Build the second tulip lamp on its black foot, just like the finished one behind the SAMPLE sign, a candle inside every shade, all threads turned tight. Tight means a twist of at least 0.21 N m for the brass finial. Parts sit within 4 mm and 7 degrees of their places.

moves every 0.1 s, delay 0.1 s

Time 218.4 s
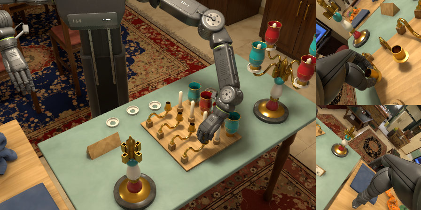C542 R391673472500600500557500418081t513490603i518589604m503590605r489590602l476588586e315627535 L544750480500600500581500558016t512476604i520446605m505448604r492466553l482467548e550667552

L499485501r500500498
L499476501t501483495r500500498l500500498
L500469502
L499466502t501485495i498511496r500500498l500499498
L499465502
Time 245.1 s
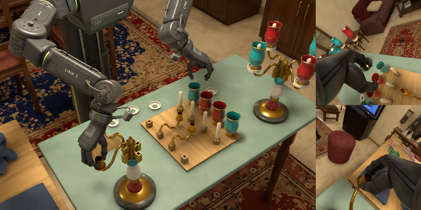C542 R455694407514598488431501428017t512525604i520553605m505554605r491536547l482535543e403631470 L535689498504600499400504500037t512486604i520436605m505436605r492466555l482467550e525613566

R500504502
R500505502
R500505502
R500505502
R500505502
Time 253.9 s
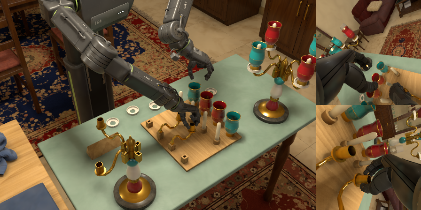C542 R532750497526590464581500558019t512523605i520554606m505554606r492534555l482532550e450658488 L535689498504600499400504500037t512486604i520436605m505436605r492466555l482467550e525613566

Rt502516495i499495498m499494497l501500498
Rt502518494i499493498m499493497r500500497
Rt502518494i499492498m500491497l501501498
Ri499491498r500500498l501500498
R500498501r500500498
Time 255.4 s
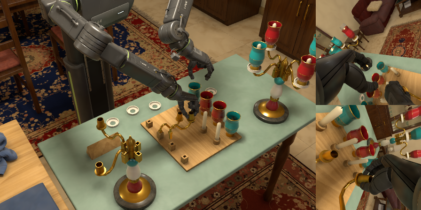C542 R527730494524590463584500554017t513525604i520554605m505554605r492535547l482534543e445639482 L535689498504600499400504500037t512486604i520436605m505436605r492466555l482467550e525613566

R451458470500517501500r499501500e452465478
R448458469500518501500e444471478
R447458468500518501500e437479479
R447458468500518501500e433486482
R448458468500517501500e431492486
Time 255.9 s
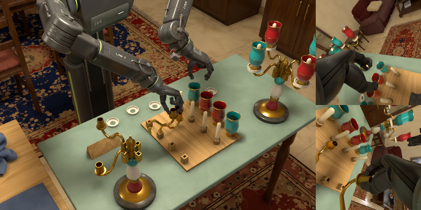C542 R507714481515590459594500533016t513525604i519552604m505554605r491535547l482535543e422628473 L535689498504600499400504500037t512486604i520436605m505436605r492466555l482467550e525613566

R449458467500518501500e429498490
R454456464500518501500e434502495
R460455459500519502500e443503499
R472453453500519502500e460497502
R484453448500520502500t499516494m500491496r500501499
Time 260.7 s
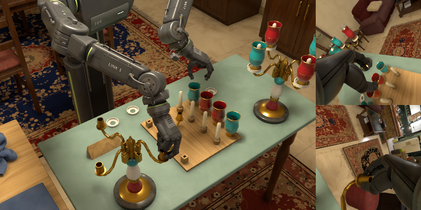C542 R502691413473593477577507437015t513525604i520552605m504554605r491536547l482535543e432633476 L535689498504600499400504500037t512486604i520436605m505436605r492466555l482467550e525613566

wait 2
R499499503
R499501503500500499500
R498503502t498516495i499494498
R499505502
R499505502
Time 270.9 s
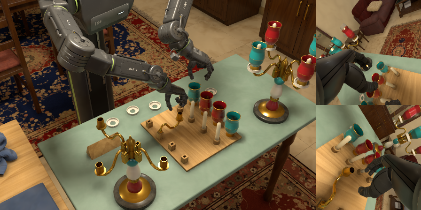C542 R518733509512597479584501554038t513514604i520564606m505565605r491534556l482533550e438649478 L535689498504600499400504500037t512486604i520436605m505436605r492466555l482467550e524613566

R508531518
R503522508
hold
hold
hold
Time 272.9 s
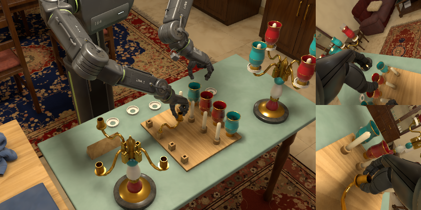C542 R520750513514597481581500558019t512523605i520555606m505555606r491534556l482533550e443661483 L535689498504600499400504500037t512486604i520436605m505436605r492466555l482467550e525613566

Rt502518494i499491497m499492496r500500497
Ri499491497
Rt502519494i498490497m500490496r500500498l501500498
Rm500490496r500500498
R500498501r500500498l501500498
R500491501r500500498l500500498
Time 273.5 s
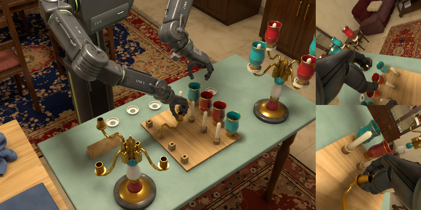C542 R520750513514597480581500558017t512525604i520553605m505554605r492533552l483533546e443661483 L535689498504600499400504500037t512486604i520436605m505436605r492466555l482467550e524613566

R500481501
R500472501t501513496i499494498m500494498r500500498l500500498
R499467502t501516495i499494498m500494498r500501498l500501498
R499465501t501518494i499493498m500493497
R497465500t502520493i499491497m500491496r500501499
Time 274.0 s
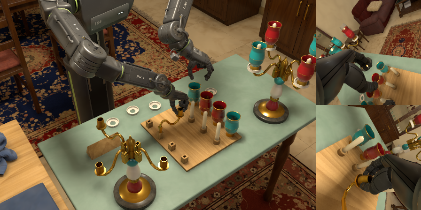C542 R520741513514597480581500558017t513524605i520553605m505554605r492534549l482534543e441654481 L535689498504600499400504500037t512486604i520436605m505436605r492466555l482467550e524613566

R490465495500499500500t501517495i499492498m500493497r500501499l500501499
R482465488500497500500t501518494m500492497e489459490
R470462480500496501500t501519493i498491497e478453487 Le500502499
R461459473499495501500r500501499e466452485
R455457468499494501500e452458483
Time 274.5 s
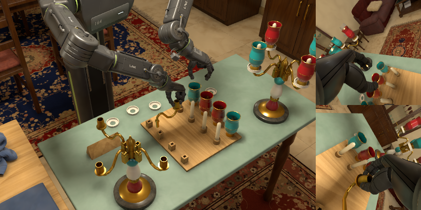C542 R513727507515597480579500561016t513525604i520553605m505554605r492535548l482535543e434640476 L535689498504600499400504500037t512486604i520436605m505436605r492466555l482467550e525613566

R453455466500494501500e439473482
R456454463500493501500e433487484
R461453460500493501500
R470453455500492501500
R479452451500492501500
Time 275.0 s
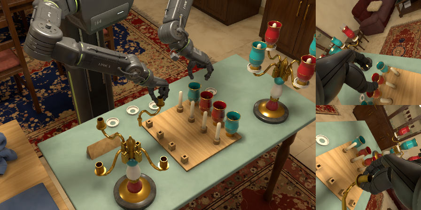C542 R497709491516597481574501568016t513525604i520553605m505554605r492536547l482535543e409633470 L535689498504600499400504500037t512486604i520436605m505436605r492466555l482467550e525613566

R490452447500492501500
R498453444500493501500
R503454443500493501500
R505457444500494501500e511494501
R506467451499494501500t500519493i499491497m500491496r499501500e517496501
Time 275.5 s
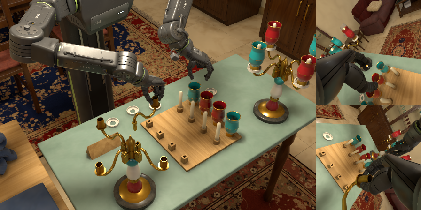C542 R495691469517597483567502575016t513525604i520553605m505554605r492536547l482535543e403634469 L535689498504600499400504500037t512486604i520436605m505436605r492466555l482467550e525613566

R505481459e518499501
R503500474499497501500
R502513487
R501514496
R500509500
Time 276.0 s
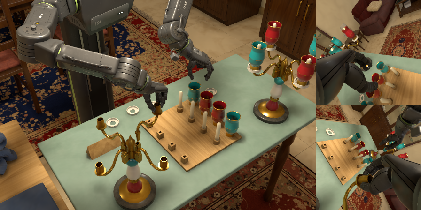C542 R497690458517597483563503577016t512525604i520552605m505554605r491536547l482535542e407635470 L535689498504600499400504500037t512486604i520436605m505436605r492466555l482467550e525613566

hold
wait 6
R500498502
hold
hold
R500499502501501500500
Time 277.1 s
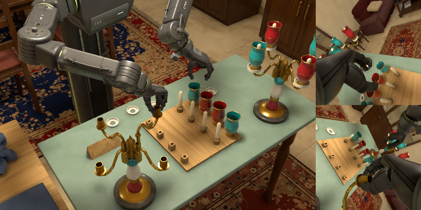C542 R497691458517597483563503577016t512525604i520552605m505554605r491536547l482535542e407636469 L535689498504600499400504500037t512486604i520436605m505436605r492466555l482467550e525613566

R500499502503501500500
R499499502504502501500
R499499502504502501500
hold
hold
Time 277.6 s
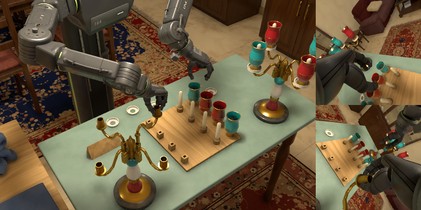C542 R496691458515598487565500576016t512525604i520552605m505554605r491536547l482535542e408636469 L535689498504600499400504500037t512486604i520436605m505436605r492466555l482467550e525613566

hold
R499499502501500501500
R499500501
hold
hold
hold
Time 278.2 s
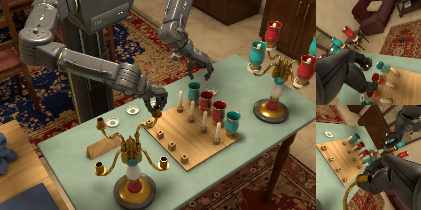C542 R496692458515598488565500576016t512525604i520552605m505554605r491536547l482535542e408637469 L535689498504600499400504500037t512486604i520436605m505436605r492466555l482467550e525613566

hold
R500499502
R500501502
R500503502
R500505502
R500505502
R500505502
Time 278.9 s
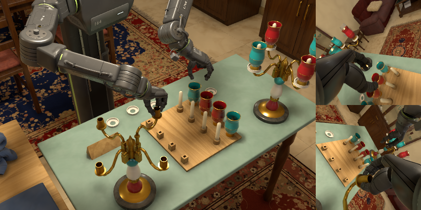C542 R496693458515598488565500576016t512525604i520552605m505554605r491536547l482535542e408638469 L535689498504600499400504500037t512486604i520436605m505436605r492466555l482467550e525613566

hold
R500502502t502519493
hold
hold
hold
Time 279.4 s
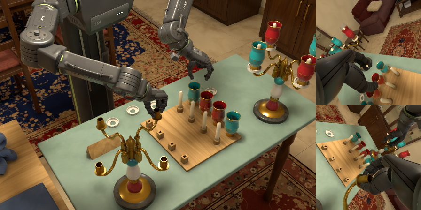C542 R496694458515598488565500576016t512525604i520552605m505554605r491536547l482535542e408638469 L535689498504600499400504500037t512486604i520436605m505436605r492466555l482467550e525613566

hold
R500501502
R500503502501500500500
R500505502
R500505502
R500505502
R500506502
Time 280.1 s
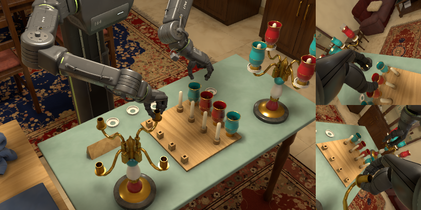C542 R496696458515598489565499576016t512525604i520552605m506554605r491536547l482535542e409640469 L535689498504600499400504500037t512486604i520436605m505436605r492466555l482467550e525613566

R500506503
R500506503
R500506502
R499505502
hold
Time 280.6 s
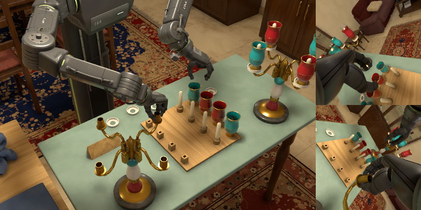C542 R497699458515598489565499576016t512525604i520552605m506554605r491536547l482535542e409641469 L535689498504600499400504500037t512486604i520436605m505436605r492466555l482467550e525613566

R500501502
R500500502
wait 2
Rt502514496i499494498m499493497
Rt501505499i500498499m500497499
Rt500499500i500501500m500501500
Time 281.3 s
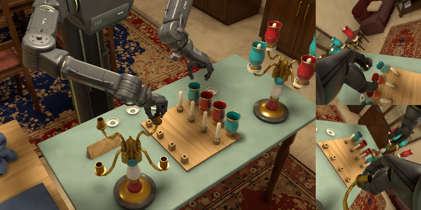C542 R497700458515598489565499576018t513524604i521553605m505555605r491536547l482535542e409641469 L535689498504600499400504500037t512486604i520436605m505436605r492466555l482467550e525613566

R500497502t500499500i500501500
R500489502t500499500i500502500m500502500e501493501
R499479503500501500500t500501500i499500500m500500499e500489500
R494473509t500497500i500503500m500503500e492484500
R487472518t500492500i500509500m500508500r500500502l500498502
R476478532501502501500t500486500i500515500m500514500r500498505l500498504
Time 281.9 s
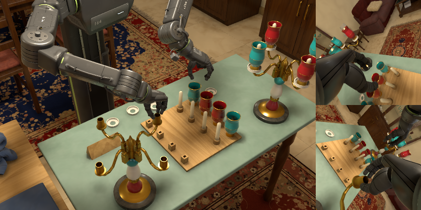C542 R496694459515598489566499576023t512521604i520556605m505557605r491536547l482535543e406637469 L535689498504600499400504500037t512486604i520436605m505436605r492466555l482467550e525613566

R467484544502503502500t500483500i499518500m500517500r500499503l500499503
R460490553503503503500t500483500i499517500m500516500r500498505l501500505e454489504
R457494558503503503500e455490506
R457502559503503503500i500505500
R458511558503503503500r500500502
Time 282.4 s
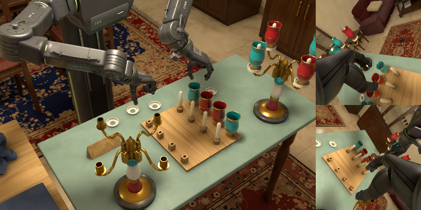C542 R482689477512599490568499573067t512500605i520579605m505579605r491534554l482533549e389632471 L535689498504600499400504500037t512486604i520436605m505436605r492466555l482467550e525613566

R461524554504504503500l500500501
R464535549504504503500
R469546543504504503500e485515504
R472554538503503503500e491514501
R475558535503503503500e498521500
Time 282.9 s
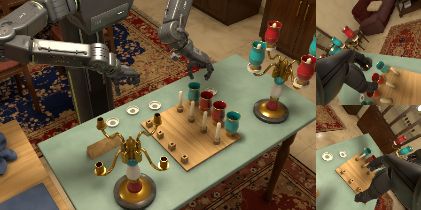C542 R468701496508599493572499569069t512499604i520580605m505580605r491534555l482533550e379637473 L535689498504600499400504500037t512486604i520436605m505436605r492466555l482467550e525613566

R477559533503503502500e499525500 Le500500499
R477561532503503502500e500532501
R477560532502503502500e501533501
R477560532502503502500
R477560532502503502500
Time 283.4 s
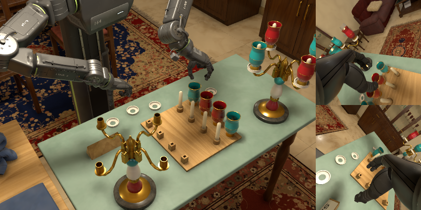C542 R459725508504600496575499566069t512499604i520580605m505580605r491534555l482533550e378648473 L535689498504600499400504500037t512486604i520436605m505436605r492466555l482467550e525613566

R477560532502503502500
R478560531502503502500
R480557527502503502500
R484552522
R489544515501501501500
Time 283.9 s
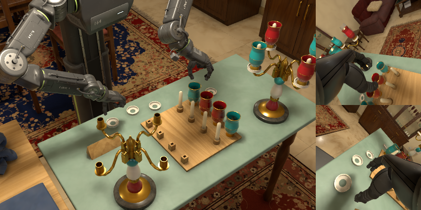C542 R450749519501600499578500562069t512499604i520580605m505580605r491534555l482533550e381663475 L535689498504600499400504500037t512486604i520436605m505436605r492466555l482467550e525613566

R494535510
R497523505
hold
hold
hold
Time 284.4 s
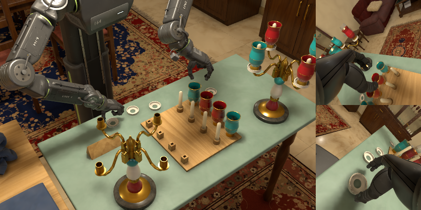C542 R448761522500600500578500562069t512499604i520580605m505580605r491534555l482533550e382669477 L535689498504600499400504500037t512486604i520436605m505436605r492466555l482467550e525613566

hold
R500507501
R500515501t500503500i500498500m500497500
R500520501t500508500i500492500m500491500
R500521501t500512500i500489500m500488500
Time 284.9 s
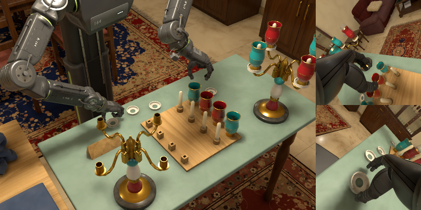C542 R448764522500600500578500562063t512502605i520577606m505576605r491534555l482533550e384671477 L535689498504600499400504500037t512486604i520436605m505436605r492466555l482467550e525613566

R500515501t500508500i500494500m500497500
R500508502t500505500m500498500
Rt501508500i500499500m500497500r500500498l500500498
Rt501509500i500497500l501500498
Rt501511499i499495499m500494499r500500497
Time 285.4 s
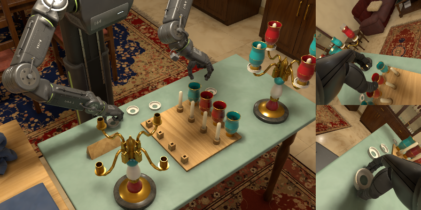C542 R448768522500600500578500562050t512508605i520571605m505571605r491534554l482533548e385673478 L535689498504600499400504500037t512486604i520436605m505436605r492466555l482467550e525613566

Rt501512499i499494500m500493499l501500498
Rt501513499i499494500r500500498
R500498501m500493499r500500498l500500498
R500488501i500494500r500500498l500500498
R500476501500501500500r500500498
R500464498
R500457494500503500500r500501498l500501498
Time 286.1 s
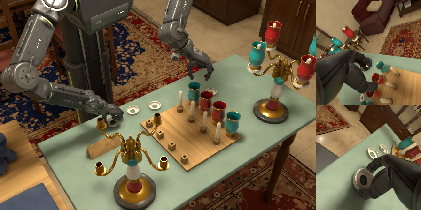C542 R448764522500600500579500562050t512508605i520570606m505570605r492534550l482533545e383670477 L535689498504600499400504500037t512486604i520436605m505436605r492466555l482467550e525613566

R501451483500506500500
R502446472500510500500
R503443463500513500500
R503441459501514500500r500501499l500501499
R503440457501515500500
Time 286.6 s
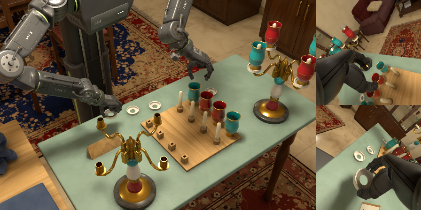C542 R448744512500600500585500553049t512508605i520570606m505570605r492535548l482534543e372655477 L535689498504600499400504500037t512486604i520436605m505436605r492466555l482467550e525613566

R503439457501515500500
R503439456501515500500
R503439456500515500500
R503439456500515500500
R503439456500515500500
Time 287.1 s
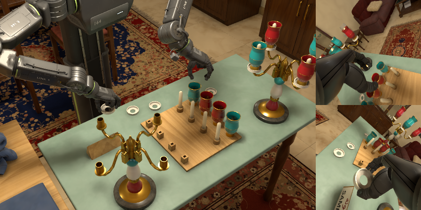C542 R449721494500600501594499535049t512508605i520570606m505570605r492535547l482535543e360646482 L535689498504600499400504500037t512486604i520436605m505436605r492466555l482467550e525613566

R503439455501515500500
R504439455501515500500
R503440454500515500500
R504441453500515500500
R503447448500515500500
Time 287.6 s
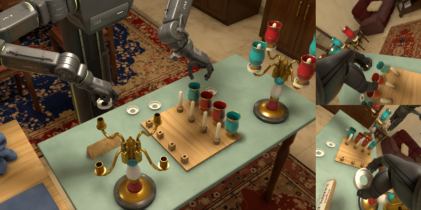C542 R451697476500600501599499515049t512508605i520570606m505570605r492535547l482535543e356642485 L535689498504600499400504500037t512486604i520436605m505436605r492466555l482467550e525613566

R504455443500516500500
R504468436500516500500e517490489 Le499501499
R504479431500516500500
R504490428500516500500
R504497427499516500500
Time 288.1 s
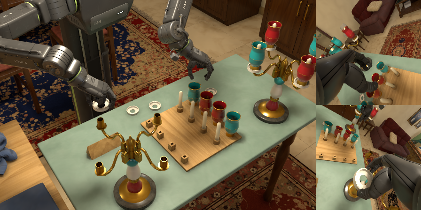C542 R452683452501600503600499494049t512508605i520570606m505570605r492535547l482535543e362639481 L535689498504600499400504500037t512486604i520436605m505436605r492466555l482467550e524613566

R504502427499516500500
R504504426499515500500
R504505427499515500500
R504506429499515500500e547498482
R504512440498513500500e544501485
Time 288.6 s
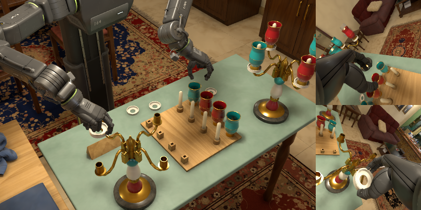C542 R454683422502600504596499473049t512508605i520570606m505570605r492535547l482535543e377638474 L535689498504600499400504500037t512486604i520436605m505436605r492466555l482467550e524613566

R503518454498510501500
R502525472498506501500
R501526487
R500520496
hold
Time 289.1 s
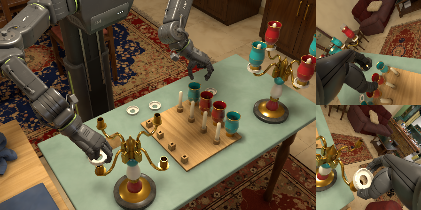C542 R455691407502600503593500463049t512508605i520570606m505570605r492535547l482535543e386640471 L535689498504600499400504500037t512486604i520436605m505436605r492466555l482467550e524612566

hold
R500501502
hold
hold
R500500502
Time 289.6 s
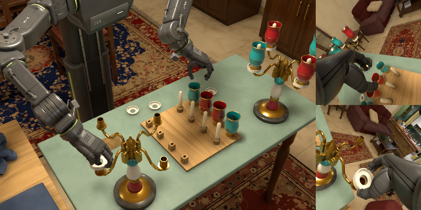C542 R455693407502600503593500463049t512508605i520570606m505570605r492535547l482535543e387641471 L535689498504600499400504500037t512486604i520436605m505436605r492466555l482467550e524612566

R499502501
R499504501
R499506501
R500506501t502513499i499494499r500501499
R500506502
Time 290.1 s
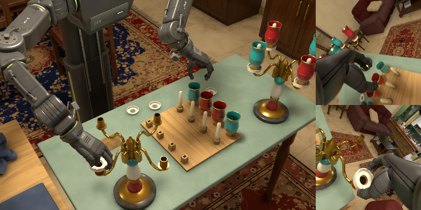C542 R455695406502600502593499463049t513508605i520570605m505570605r492536547l482535543e387642471 L535689498504600499400504500037t512486604i520436605m505436605r492466555l482467550e524612566

R501506502
R500506503
R500506503
R500506502
R500507502
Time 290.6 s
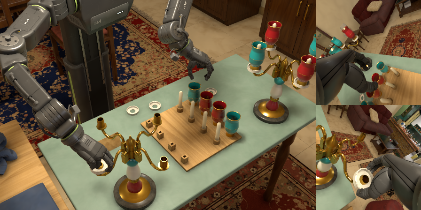C542 R455698406502600503593500463049t514508605i520570605m505570605r492536547l482535543e387643471 L535689498504600499400504500037t512486604i520436605m505436605r492466555l482467550e524612566

R500507502
R500506502500500500500
R500506502
R500506502t499513499i499494500
R500506502
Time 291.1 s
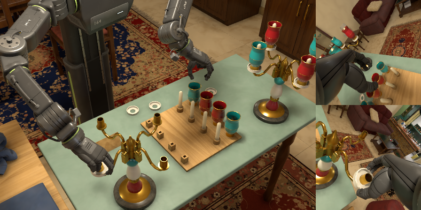C542 R455701406502600503593500463049t513508605i520570605m505570605r492536547l482535543e388644471 L535689498504600499400504500037t512486604i520436605m505436605r492466555l482467550e524612566

R500505502
hold
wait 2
Rt500506500i500497500m500497500
Rt501500500i501500500m500499500
Rt500499500i500501500m500501500
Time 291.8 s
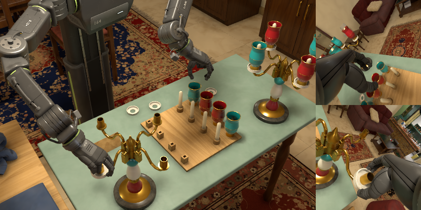C542 R455702406502600503593500463052t512507605i520571605m505571605r492536547l482535543e388645470 L535689498504600499400504500037t512486604i520436605m505436605r492466555l482467550e524612566

R500498502t500499500i500502500m500502500
R500489503t500498500i499503500m500503500
R500477502500501500500t500497500i500503500m500503500
R500466502t500493500i500507500m500508500r500499503l500499503e500485500 Le499502499
R501459504
R506453511500500500500r500498506l501498505
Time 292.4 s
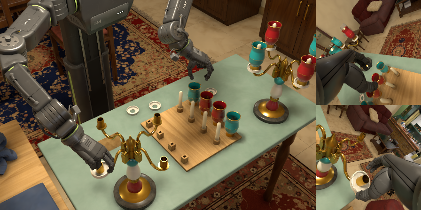C542 R455694407502600503593500462065t512501605i520578605m505578605r492535549l481534545e387641471 L535689498504600499400504500037t512486604i520436605m505436605r492466555l482467550e524613566

R511451520m500501500r500500503l500500503
R521461535r500500503l500500503
R531475549r500500502
R537487559e495488502
R540493563500500500500r500500502e500488501
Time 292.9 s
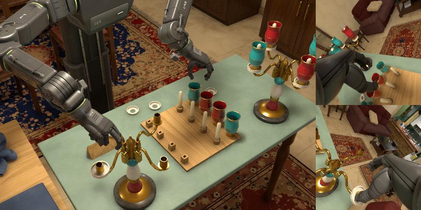C542 R464681419501600502593500462068t512499605i520579605m505580605r492534554l481534549e383635472 L535689498504600499400504500037t512486604i520436605m505436605r492466555l482467550e524613566

R541494565r500499502l501499501
R542496566
R542496566500499500500
R542495566
R541496566e526486497
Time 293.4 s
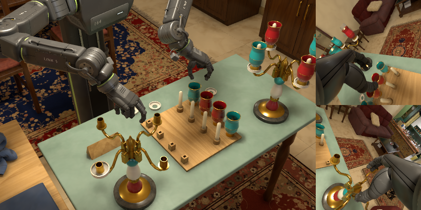C542 R480679444501600502593500462068t512499605i520579605m505580605r492534556l482533550e386631472 L535689498504600499400504500037t512486604i520436605m505436605r492466555l482467550e524613566

R539498566500500500500
R534505567
R527513568
R515524567
R504534564
